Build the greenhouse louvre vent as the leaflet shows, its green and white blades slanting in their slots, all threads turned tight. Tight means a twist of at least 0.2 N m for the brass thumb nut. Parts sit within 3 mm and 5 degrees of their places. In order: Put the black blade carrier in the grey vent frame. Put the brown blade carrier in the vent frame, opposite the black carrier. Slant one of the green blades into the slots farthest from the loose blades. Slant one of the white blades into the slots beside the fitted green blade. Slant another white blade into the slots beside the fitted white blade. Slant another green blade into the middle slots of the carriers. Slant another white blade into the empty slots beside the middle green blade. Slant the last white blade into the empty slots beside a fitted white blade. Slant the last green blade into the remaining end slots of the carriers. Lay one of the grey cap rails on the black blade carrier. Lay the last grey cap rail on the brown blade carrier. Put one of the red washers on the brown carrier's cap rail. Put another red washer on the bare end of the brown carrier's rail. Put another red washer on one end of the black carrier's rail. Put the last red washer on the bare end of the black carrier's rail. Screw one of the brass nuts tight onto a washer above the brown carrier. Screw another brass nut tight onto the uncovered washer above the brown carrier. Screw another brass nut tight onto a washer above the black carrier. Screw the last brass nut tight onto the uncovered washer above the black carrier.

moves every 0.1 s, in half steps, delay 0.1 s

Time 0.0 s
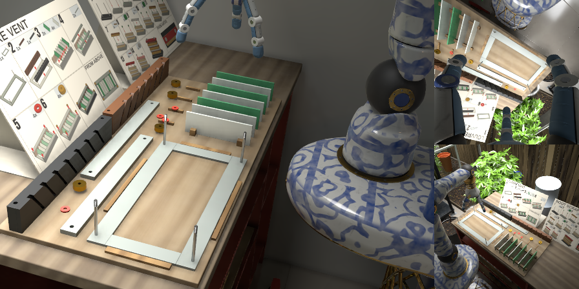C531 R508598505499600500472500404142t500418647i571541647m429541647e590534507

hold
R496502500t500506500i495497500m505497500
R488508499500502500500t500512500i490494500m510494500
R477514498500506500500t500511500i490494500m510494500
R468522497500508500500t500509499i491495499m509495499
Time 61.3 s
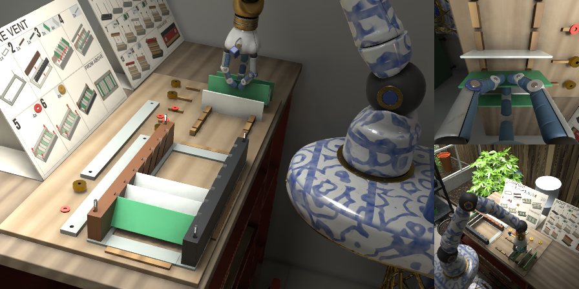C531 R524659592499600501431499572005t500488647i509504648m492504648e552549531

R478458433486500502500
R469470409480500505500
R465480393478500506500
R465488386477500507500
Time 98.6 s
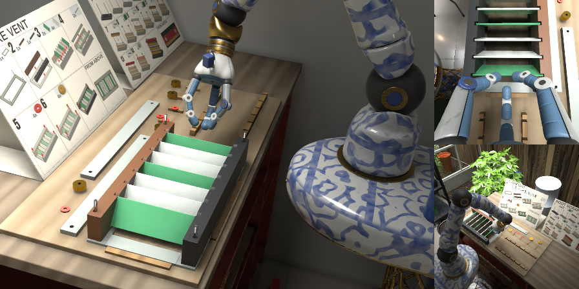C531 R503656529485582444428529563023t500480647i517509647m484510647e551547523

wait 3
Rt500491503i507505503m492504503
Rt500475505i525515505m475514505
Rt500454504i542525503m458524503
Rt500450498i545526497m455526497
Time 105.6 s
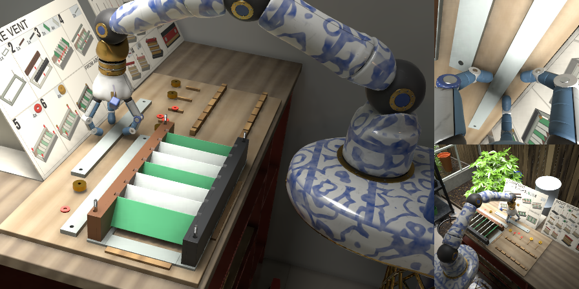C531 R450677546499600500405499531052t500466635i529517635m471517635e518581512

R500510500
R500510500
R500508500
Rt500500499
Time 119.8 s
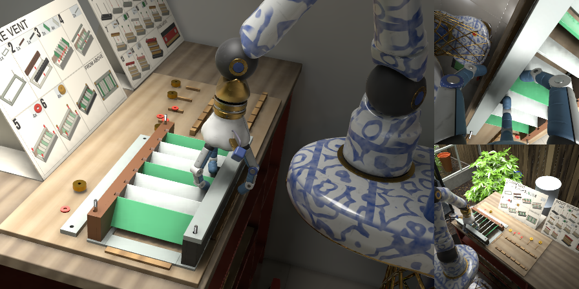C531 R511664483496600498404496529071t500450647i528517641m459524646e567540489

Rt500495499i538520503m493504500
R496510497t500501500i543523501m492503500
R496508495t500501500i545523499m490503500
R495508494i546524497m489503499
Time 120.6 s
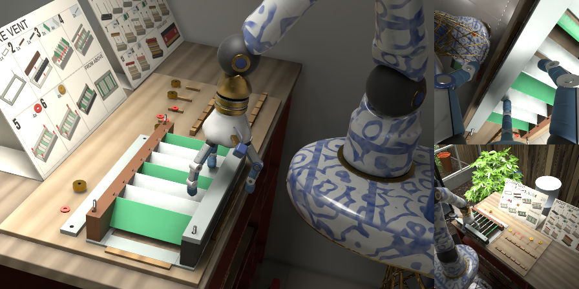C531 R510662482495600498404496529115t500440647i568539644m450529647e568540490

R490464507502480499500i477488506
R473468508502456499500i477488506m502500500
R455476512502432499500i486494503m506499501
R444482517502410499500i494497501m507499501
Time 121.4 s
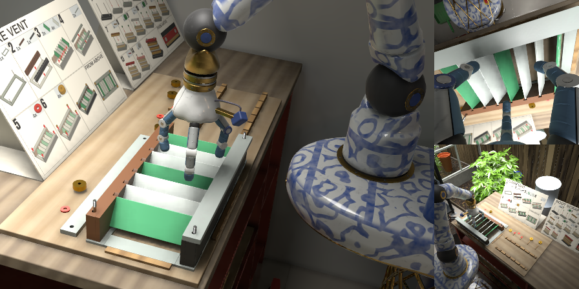C531 R495653487497600499417497445105t500440647i553530647m447531647e561541494

R434498520501390502500e450524510
R434500520501392502500
R434500520501390502500
R432500520501390502500
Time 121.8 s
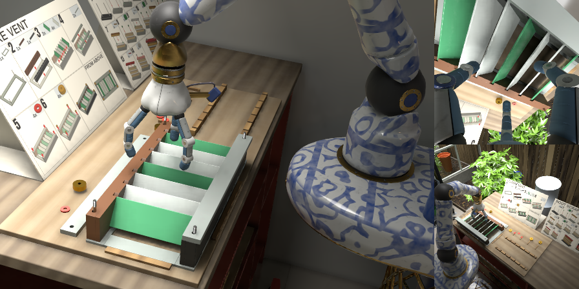C531 R481653491498600499481499402105t500440647i553530647m447531647e551546496

R432500520501390502500
R434502520501390502500
R436508519501396502500
R440514519501402502500e453540522
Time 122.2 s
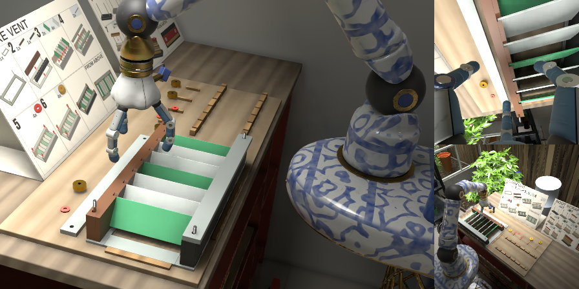C531 R467653496500600499557500418105t500440647i553530647m447531647e540553502

R449520517501414502500
R465530510501438502500
R479542507501464502500
R492556502500484500500
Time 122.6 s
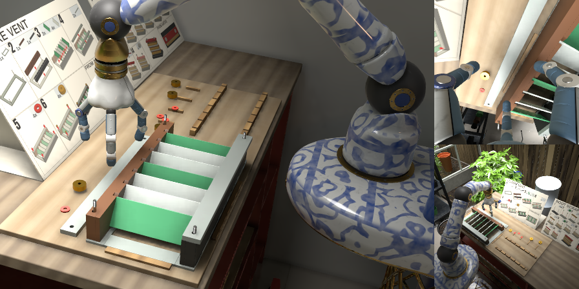C531 R456657499500600500594500465105t500440647i553530647m447531647e531562507

R498558501
R500546500
R500528500
R502518499
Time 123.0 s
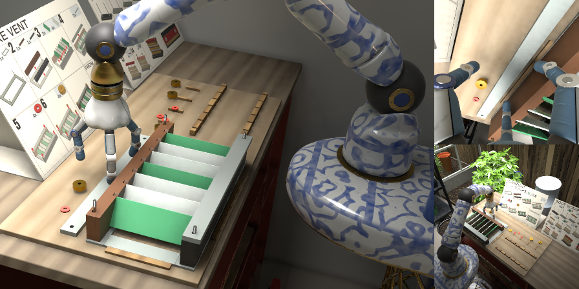C531 R455668499500600500596500472105t500440647i553530647m447531647e526567507

R500510500
R500504500
hold
hold
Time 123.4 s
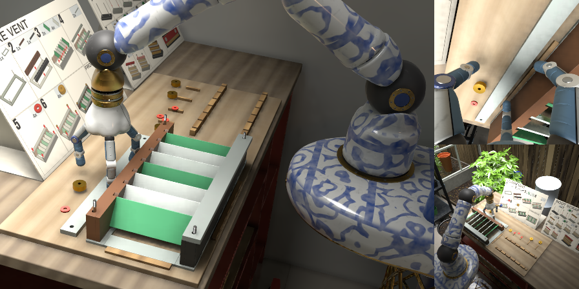C531 R455671499500600500596500472105t500440647i553530647m447531647e526568507

hold
R502506499
R502512499
R502514499499500503500
R500512500
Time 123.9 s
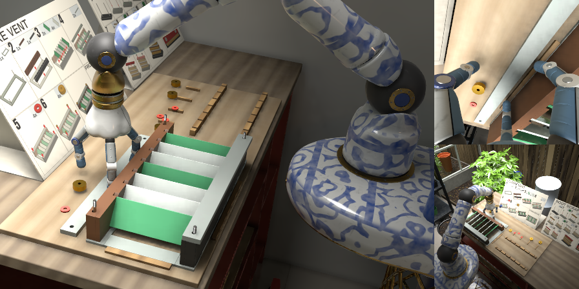C531 R455673499500600500596500472105t500440647i553530647m447531647e525568507

R496510502
R492508502
R490506502
R490504502
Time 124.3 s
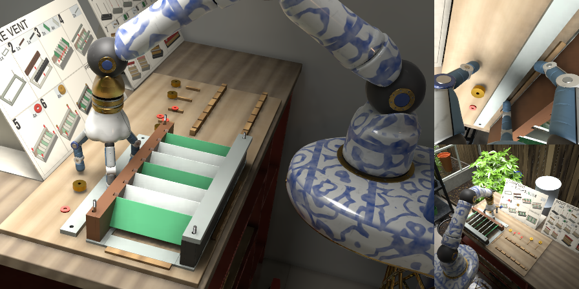C531 R455675499499600500596501472105t500440647i553530647m448531647e524569507

Rm501499499
hold
hold
Rm500499500
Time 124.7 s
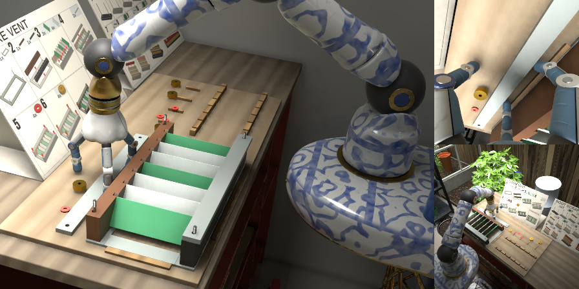C531 R453675500499600500596501472104t500440647i553530647m448530646e524571508

Rt500502500i497499500m503498500
Rt500508500i492496500m508495500
Rt500511500i489494500m511493500
Rt500510500i490494500m511493500
Rt500506500i490494497m511493496
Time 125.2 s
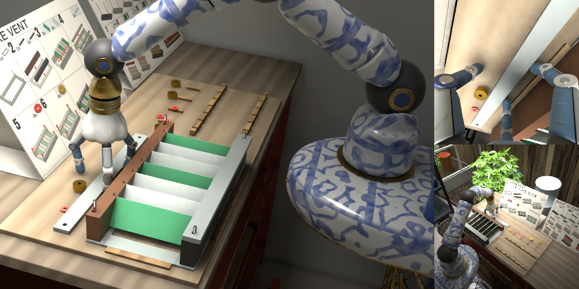C531 R453675500499600500596501472087t500448647i545526647m456526646e524571508

Rt500504500i490494493m510494492
Rt500506498i490494490m506496494
Rt500510493i495497494m504497494
Rt500512489i496497495m499500501
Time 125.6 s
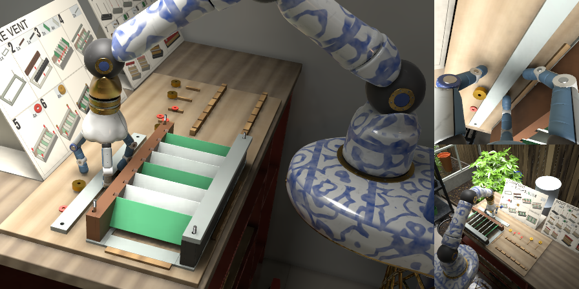C531 R453675500499600500596501472064t500456646i532519639m467519640e524570508

Rt500508497i496497498m505497497
Rt500507501i488493493m514492492
Rt500511501i482490490m521488486
Rt500513496i483490490m518490488
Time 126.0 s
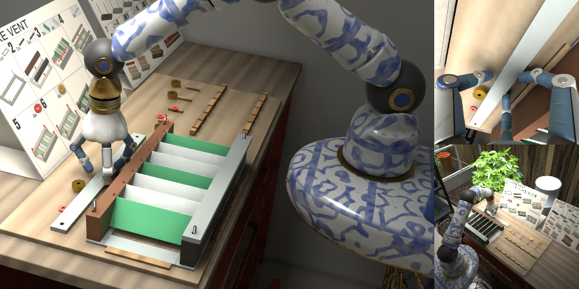C531 R453675500499600500596501472043t500467641i524514633m476514634e524570508

Rt500494498i509505503m491505503
Rt500491497
hold
Rt500498497
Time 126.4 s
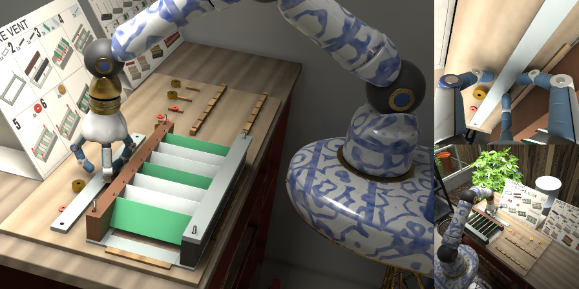C531 R453675500499600500596501472045t500467637i526515633m475514634e524571508

Ri502501501
hold
R504496500
R508496498
R510498498
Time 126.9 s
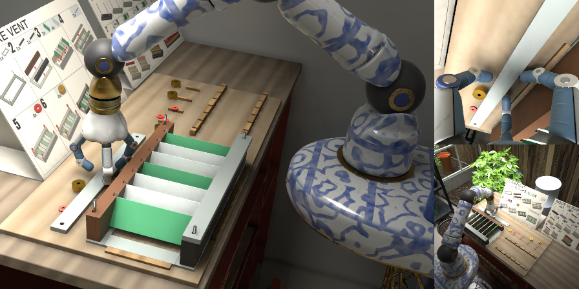C531 R454675500499600500596501472051t500466635i529517635m471516635e524570508

R507500497
R504500498
hold
hold
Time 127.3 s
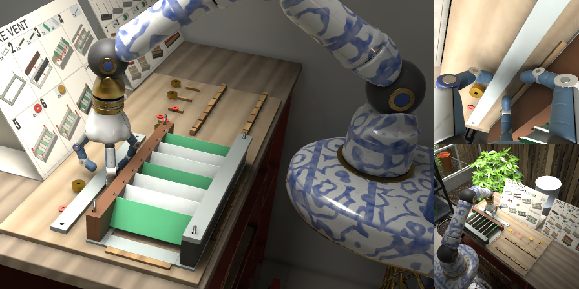C531 R455675499499600500596501472051t500466635i529517635m471516635e525569507

hold
R498502501
R498504501502502499500
R498508501
R498510501
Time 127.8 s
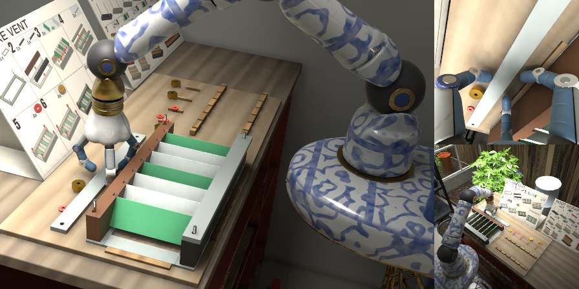C531 R455676499499600500596501471051t500466635i529517635m471516635e524570507

R498510501
R500510500
R500512500
R500512500
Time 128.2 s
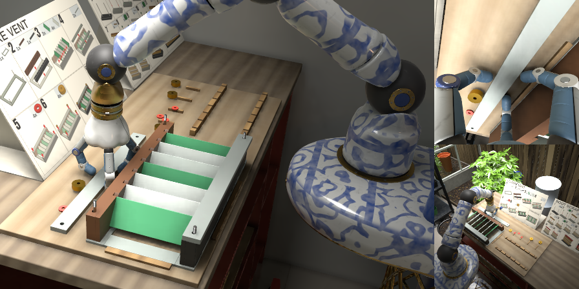C531 R455678499499600500596501471051t500466635i529517635m471516635e523571507

R500512500
R500500500
hold
hold
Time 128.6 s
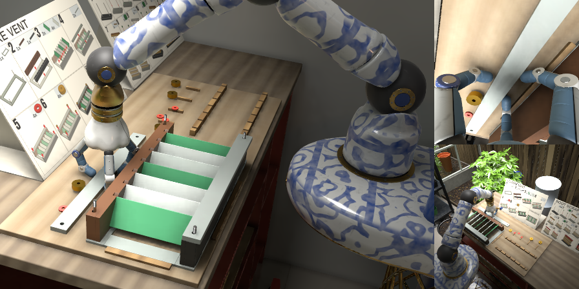C531 R455679499499600500596501471052t500466635i529517635m471517634e523572507

hold
Rm500501501
hold
Rt500502498i498499498m502499498
Rt500508498i493496498m507496498
R503502501t500506499i496498499m504498499
R502502499t500502499i496498499m503498499
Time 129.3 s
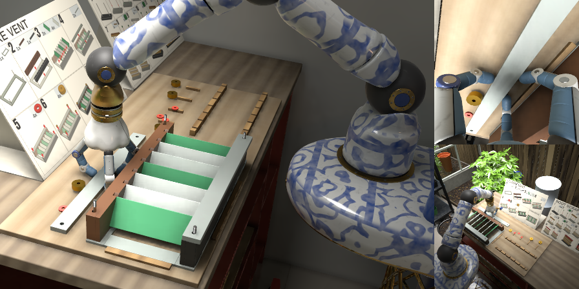C531 R455679499499600500596501471044t500470633i526515633m474515633e523572507

R500504500t500504498i494496497m506496497
Rt500507496i491494495m509494495
Ri493495496m507494496
Rt500511496i491492495m509492495
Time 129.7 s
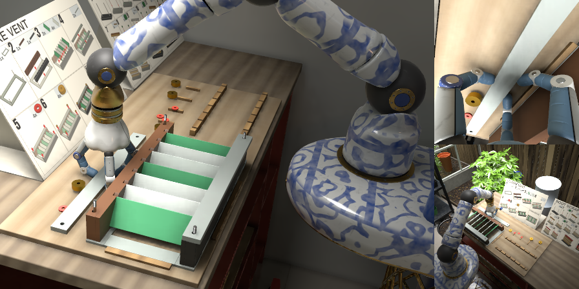C531 R455680499499600500596501471038t500471632i521514632m479515632e523572507

Ri493492496m507492496
Ri494492496m506492496
Ri496492496
hold
Ri496491496m504491496
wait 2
R500498500t500511495i497491496m503490496
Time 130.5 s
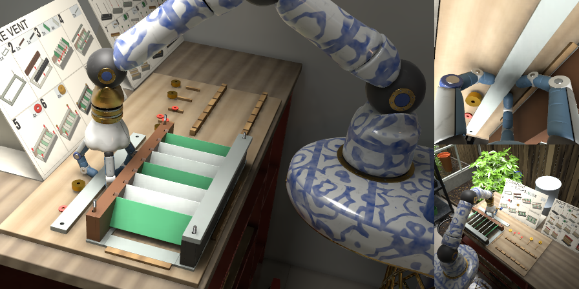C531 R455680499499600501596501471035t500471633i519514631m481514631e523572507

R500492500
R500484500
R500478500i498490497m502490497
R503468501
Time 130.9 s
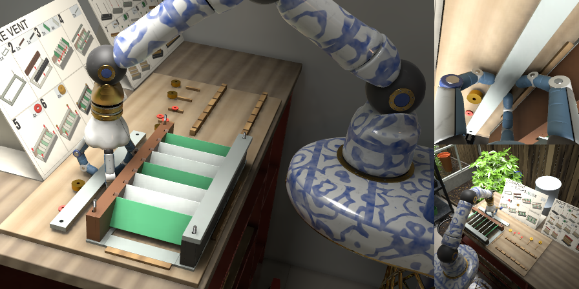C531 R455678499499600500596501471035t500471633i519514631m481514631e523571507

R504454500
R515436495
R528424489
R542418487i499490497m501490497
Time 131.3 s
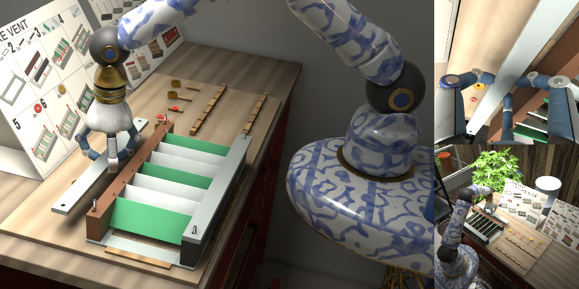C531 R457667499499600500596501471035t500471633i519514632m481514632e527566507

R552422484
R552436484
R546456485
R533484489
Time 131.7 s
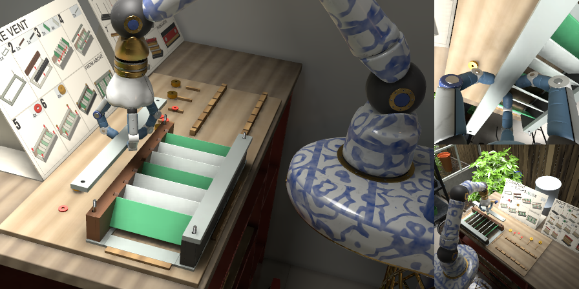C531 R467652496498600500596502471035t500470633i519514632m481514632e539554507

R521506493501500497500
R511520495
R504524498
R501520502
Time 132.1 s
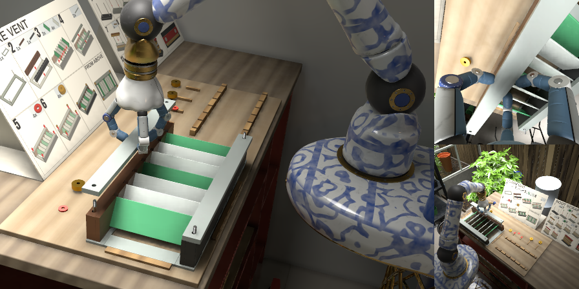C531 R471654494499600501596501471035t500470633i519514632m481514632e542551506

R501512502
R500504500
hold
R500500500
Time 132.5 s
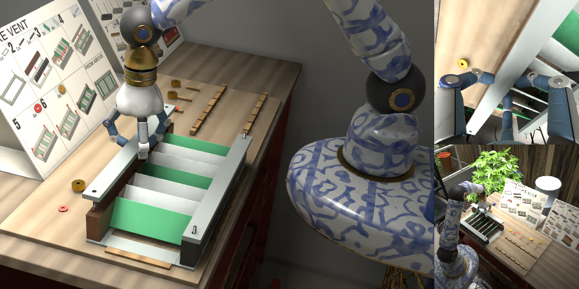C531 R471656494500600501596501471035t500470633i519514632m481514632e540552506

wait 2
R500502500
R500508500499500498500
R500510500
R500508500
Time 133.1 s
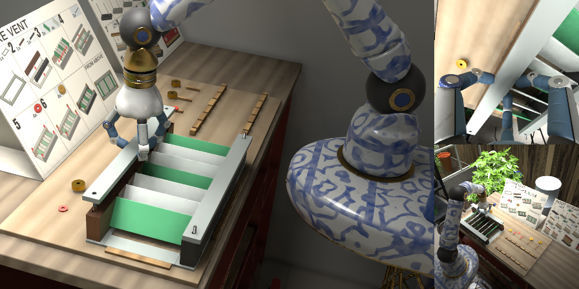C531 R471658494500600500596500471035t500470633i519514632m481514632e540553506

R500506500t500512493i500490497
R500506500
R500506500
R500506500
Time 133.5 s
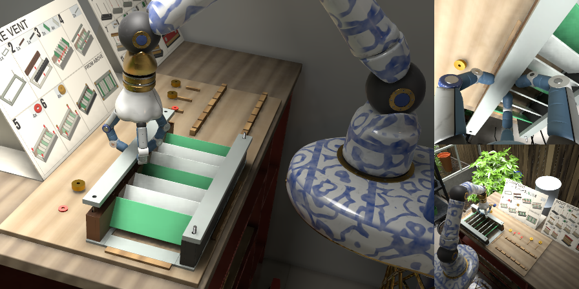C531 R471659494500600500596500471035t500470632i519513632m481514632e539554506

R500504500
hold
hold
hold
R501502502
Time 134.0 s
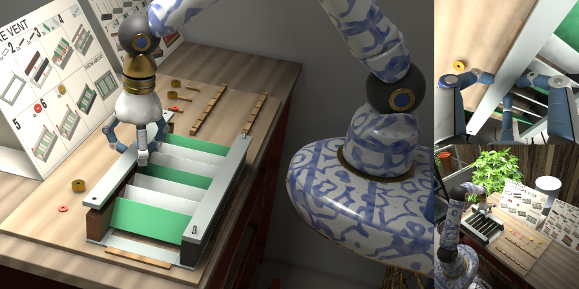C531 R471660494500600500596500471035t500470632i519513632m481514632e538554506

R500506500
R502508499
R502510499
R500512500
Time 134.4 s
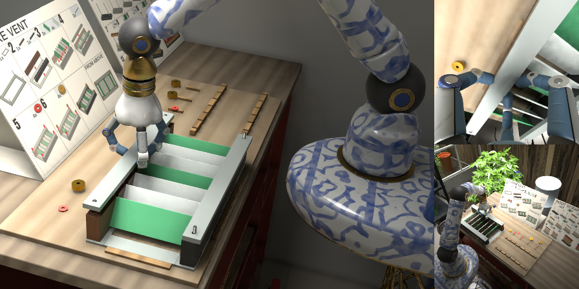C531 R471662494500600500596500471035t500470632i519513632m481514632e538555506

R500512500
R500510500e495504494
R501508502e497504493
R500504500
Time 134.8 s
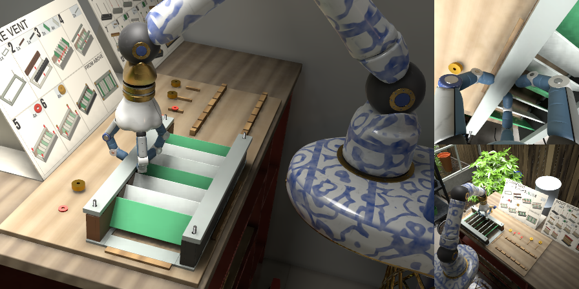C531 R471664494501600500596500471035t500470632i519513632m481513632e537556506

R500500500500502500500
R500498500500500500500
hold
hold
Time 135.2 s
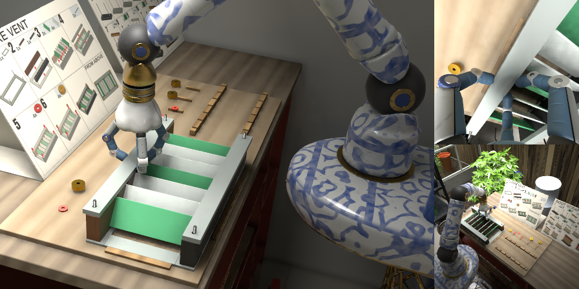C531 R471665494501600500596500471035t500470632i519513631m481513631e537556505

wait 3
Rt500507497i499496499m501496499
Rt500501500i500499500m500499500
R502496499t500499501i501500500m499500500
R502494499i502501500m498501500
R500494500t500499503i502501500m498501500
R501492502t500496506i503501500m497501500
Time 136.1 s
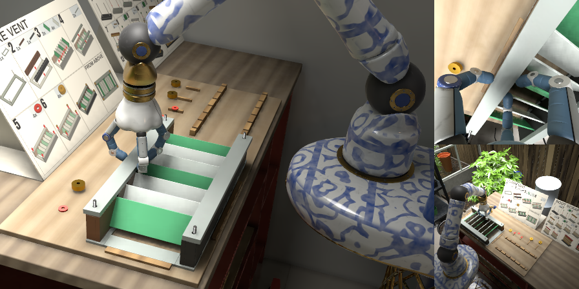C531 R471664494500600500596500471038t500468634i520514632m480514632e537555505

R501488502t500496505i503501500m497502500
R500484500t500498502i504502500m496502500
R500478500t500500498i506502503m494502503
R500474500t500502497
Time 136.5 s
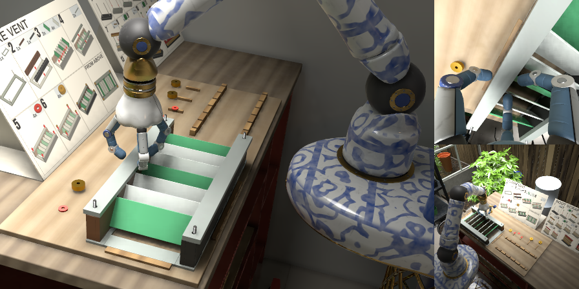C531 R471662494500600500596500471045t500464639i524515632m477516632e538555506

R500472500t500502496i504501502m496500502
R500478500t500501498m498500501
R500488500
hold
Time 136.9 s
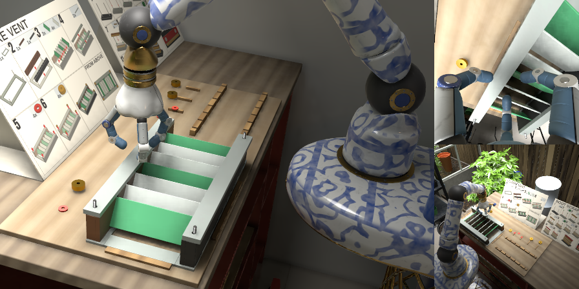C531 R471657494500600500596500471050t500467635i529517635m472517635e540553506

hold
hold
R490502493t500506498i495497498m504497498
R475504485t500511498i490494498m509494498
R455510470t500511498m509494498
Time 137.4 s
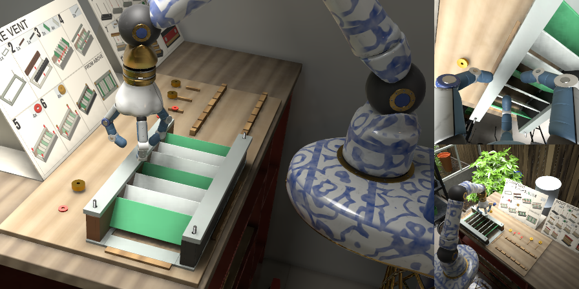C531 R470656494500600500596500471049t500468635i528517634m472517635e540553506

R433514456i491495499m506497499
R414520443t500506500i495497500m505497500
R402526436499500503500i496497500m505497500
R404536436t500503498i497498497m505497497
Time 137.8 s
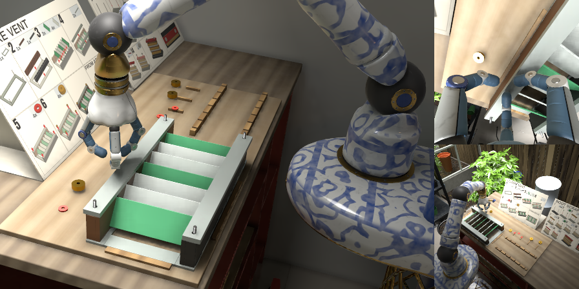C531 R457659485501600501596499471027t500479633i518511633m480511633e529564501

R412546444t500500499i499499500m502499500
R439556460t500501499i497498498m504498498
R468558478t500504498i492496496m508496496
R485546492t500500501i499500500m501500500
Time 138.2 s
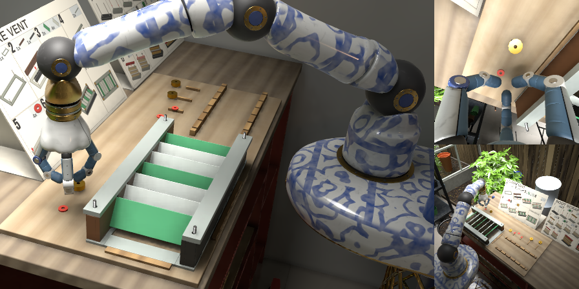C531 R440668474501600501596499471020t500481632i515509632m485509632e516586494

R495532498t500499501i502502502m497501502
R499520498499500503500t500498502
R500514500i503501502
hold
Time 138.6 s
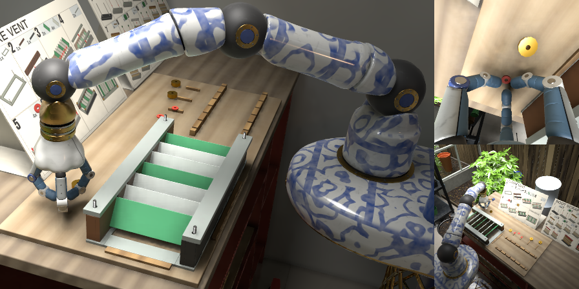C531 R438676473500600500596500471018t500482632i514509632m485508632e514592493

Rm500501500
hold
hold
R502502499
R502504499
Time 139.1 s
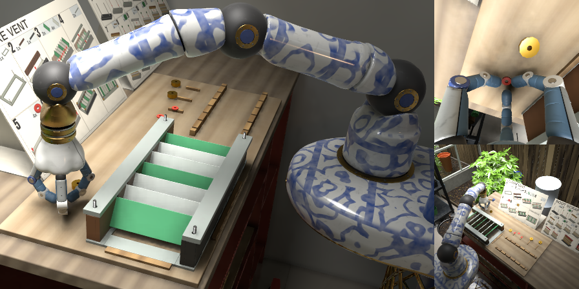C531 R438677473500600500596500471020t500482633i515509633m485509633e514592493

R501506497
R499508498
R500510500
R501510502498498501500
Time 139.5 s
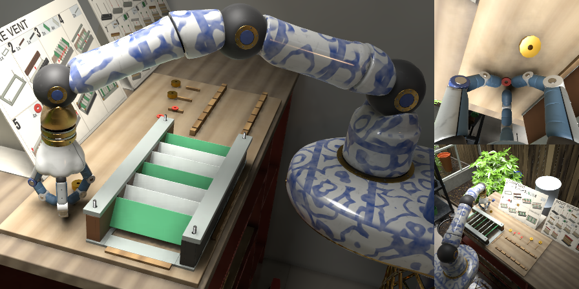C531 R438678472500600500596500471020t500482633i515509633m485509633e514592493

R500508500
R500508500
R500508500
R500500500
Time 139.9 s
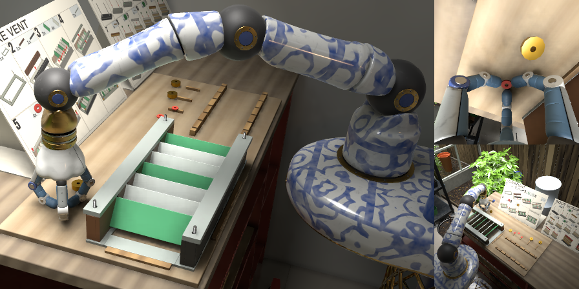C531 R438680472499600499596501472020t500482632i515509632m485509632e514593493

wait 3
Ri500501500
hold
Rt500503500i497499500m502498500
Rt500505500i496498500m504497500
Ri496497500
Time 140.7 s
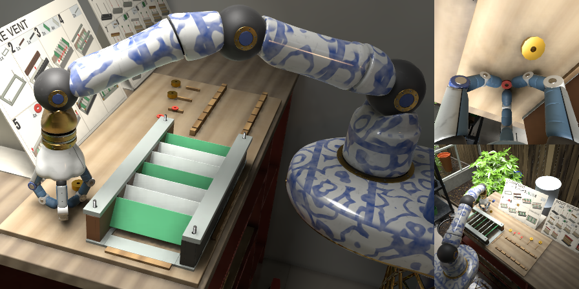C531 R438680472499600499596501472019t500483632i515509632m485509632e514593493

Rt500504500i496497500m504498500
R500502500t500499500i500499500m501500500
Rt500502498i497498497m503498497
Ri496497496m505498496
Rt500503498m504498497
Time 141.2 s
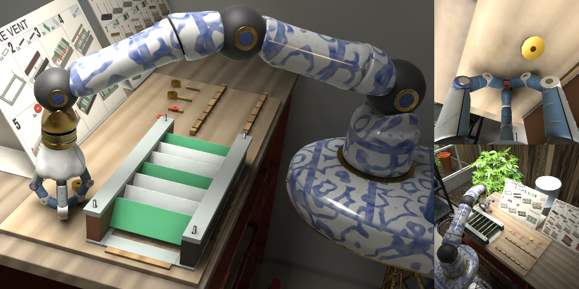C531 R438680472499600499596501472012t500486632i512507632m488507633e514593493

Ri496498498
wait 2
R501498502
R501496502
R500490500
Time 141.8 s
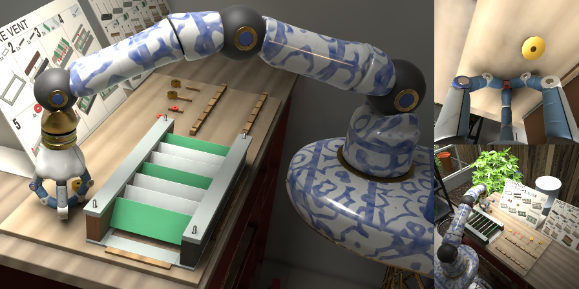C531 R438680472499600499596500472012t500486632i512507632m488507632e514593493

R500486500
R500484500
R502480499
R505468496503500501500
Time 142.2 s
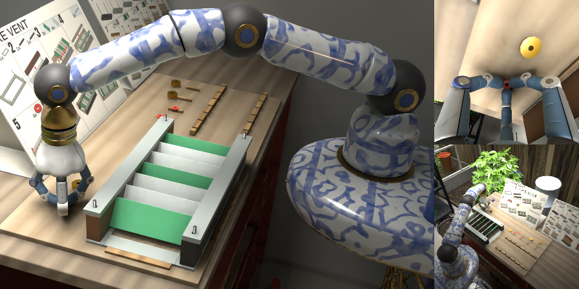C531 R438677472499600499596500472012t500486632i512507632m488507632e514592493

R510452489504500500500
R524436476510500498500
R539422460515500495500
R552418445521500493500
